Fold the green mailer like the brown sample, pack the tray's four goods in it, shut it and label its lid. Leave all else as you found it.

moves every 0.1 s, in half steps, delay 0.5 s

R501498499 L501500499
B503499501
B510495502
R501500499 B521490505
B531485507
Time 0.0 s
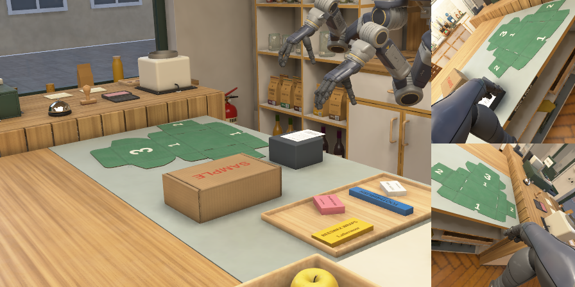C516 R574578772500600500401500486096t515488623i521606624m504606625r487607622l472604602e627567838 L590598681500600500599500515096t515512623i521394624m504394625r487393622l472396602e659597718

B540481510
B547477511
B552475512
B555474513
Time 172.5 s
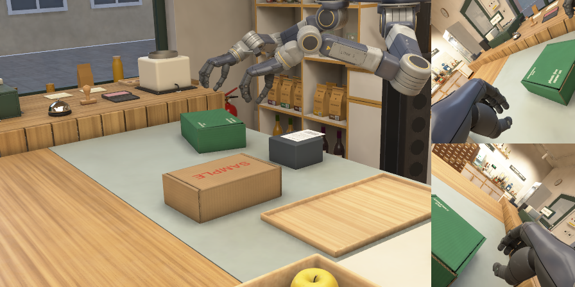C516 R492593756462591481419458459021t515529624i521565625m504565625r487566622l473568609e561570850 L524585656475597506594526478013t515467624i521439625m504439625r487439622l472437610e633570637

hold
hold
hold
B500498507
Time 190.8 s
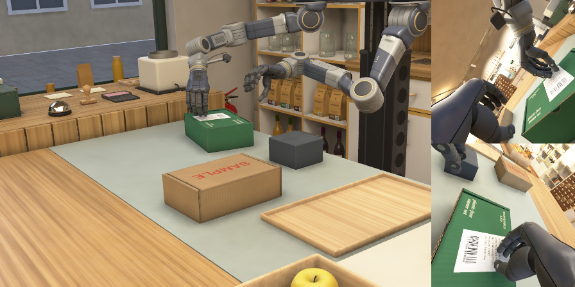C516 R485607720500600500496500400013t515533624i521561625m504561626r488561622l473563609e518553815 L528593712459568439571565525042t514482624i521425625m504425625r487425622l472422609e618595692

R538476568492536503500
R544482582489542503500e549470600
R550486593487548505500e564462607
R557494606487554505500e581480609
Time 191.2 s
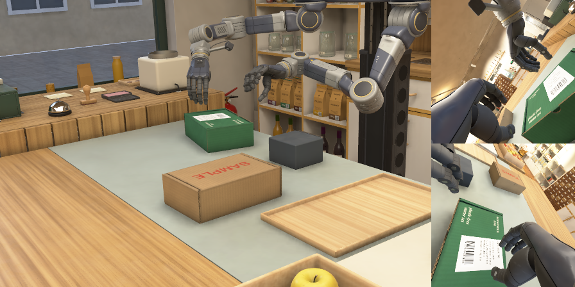C516 R487597724499600498490498401040t515519624i521575625m504575625r487575622l473577609e518547820 L528593712459568439571565525042t514482624i521425625m504425625r487425622l472422609e618595692

R557498606486554503500e591506599
R536498564490534502500 L503500500
R513498521
R501500499
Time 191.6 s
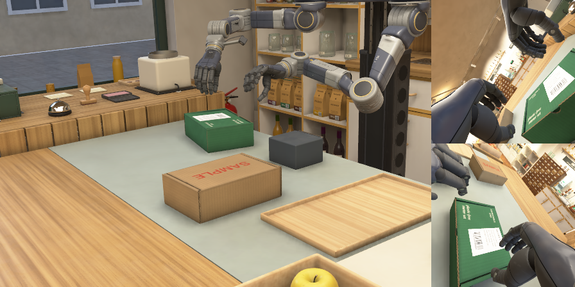C516 R494593740495600492462491408042t515518624i521575625m504575625r487576622l473578609e526541841 L528593712459568439571565525042t514482624i521425625m504425625r487425622l472422609e618595692

hold
hold
hold
R504498501
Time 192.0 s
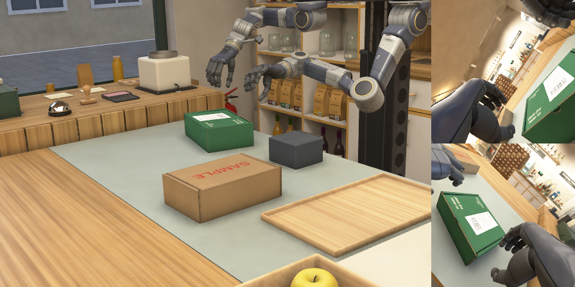C516 R503592758488598486436482425041t515518624i521575625m504575625r487576622l473578609e543540861 L529592712459568439571566525042t514482624i521425625m504425625r487425622l472422609e618595692

hold
hold
hold
hold
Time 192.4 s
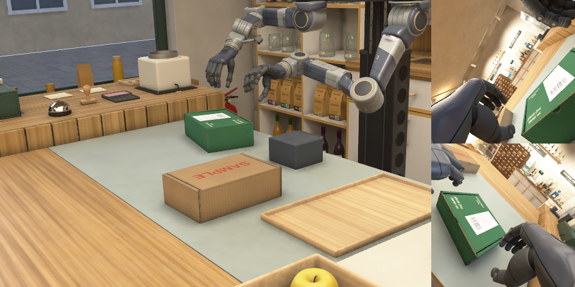C516 R503592757489598487436483425041t515518624i521575625m504575625r487576622l473578609e543540861 L528593712459568439571565525042t514482624i521425625m504425625r487425622l472422609e618595692

hold
hold
hold
hold
hold
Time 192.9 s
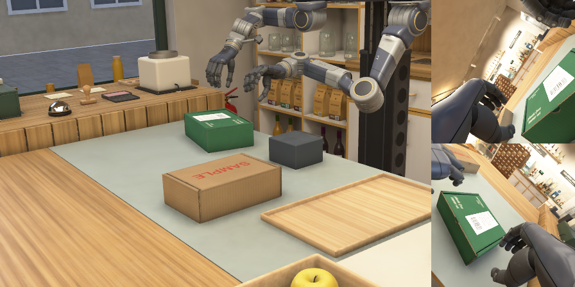C516 R503592757489598487436483425041t515518624i521575625m504575625r487576622l473578609e543540861 L528593712459568439571565525042t514482624i521425625m504425625r487425622l472422609e618595692

hold
hold
hold
hold
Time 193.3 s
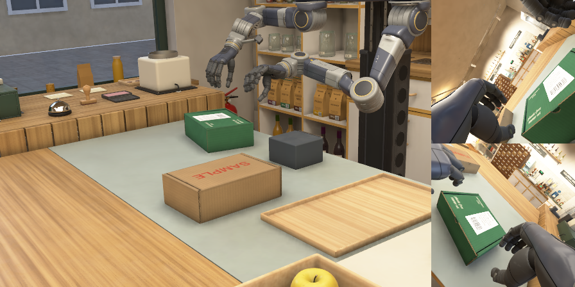C516 R503592757489598487436483425041t515518624i521575625m504575625r487576622l473578609e543540861 L528593712459568439571565525042t514482624i521425625m504425625r487425622l472422609e618595692

hold
hold
hold
hold
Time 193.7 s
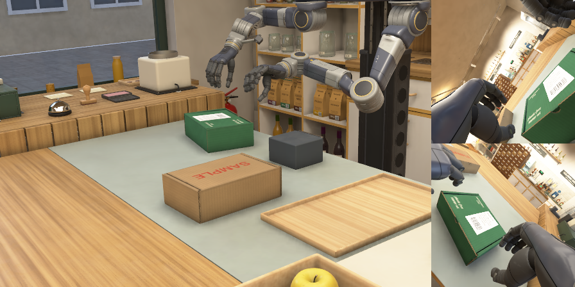C516 R503592757489598487437483425041t515518624i521575625m504575625r487576622l473578609e543540861 L528593712459568439571565525042t514482624i521425625m504425625r487425622l472422609e618595692

done
